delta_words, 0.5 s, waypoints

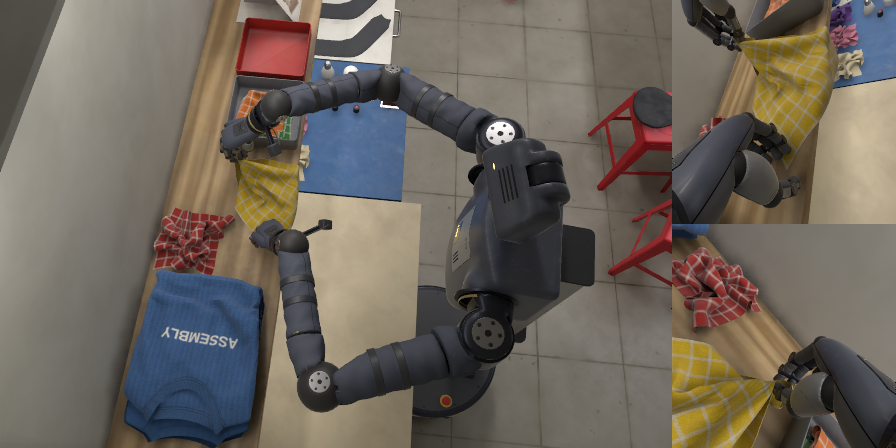R -234 1293 745, -5 100 3, -98 -5 -17, 0, tips 17 46 122, 22 59 126, 4 56 124, -13 52 122, -28 55 109. L -134 1357 517, -5 99 -11, 55 -6 -84, 30, tips 15 -24 124, 21 -69 125, 4 -69 125, -13 -70 122, -27 -72 109. Base. Camera 1784, 1 92 39, 100 -1 0

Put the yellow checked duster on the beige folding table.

R left 20 down 8 away 2 tipright 2t500513494i498488496m500496498r500501500l500500500 L down 1 tipaway 0 open 1t500500500i500500500m500500500r500500500l500500500 B500500500
